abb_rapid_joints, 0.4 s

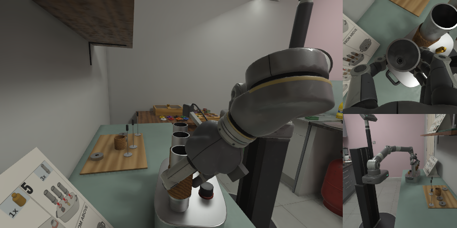R joints -94 69 -61 54 -13 103 157, 422 562 187, 42 -43 -80, -72 -70 0, 54, tips 0 -37 175, 30 32 177, 0 40 178, -30 32 177. Torso joints 743. Base. Camera 446 896 419, 2 -97 -24, -100 -3 4
MoveAbsJ [-94.0,69.5,-61.1,54.0,-13.2,102.6,156.5], vmax, fine, tool0;
g_MoveTo 53.8;
Set_thumb [0.0,-36.6,175.0];
Set_index [30.3,32.4,177.5];
Set_middle [0.0,40.4,178.2];
Set_ring [-30.3,31.7,177.3];
Set_torso [743.1];
Set_base [0.0,0.0,0.0];

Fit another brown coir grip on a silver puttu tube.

MoveAbsJ [-94.3,69.3,-61.3,54.4,-13.4,102.9,156.4], vmax, fine, tool0;
g_MoveTo 57.2;
Set_thumb [0.0,-39.0,175.2];
Set_index [30.3,34.9,177.8];
Set_middle [0.0,42.9,178.6];
Set_ring [-30.3,33.9,177.2];
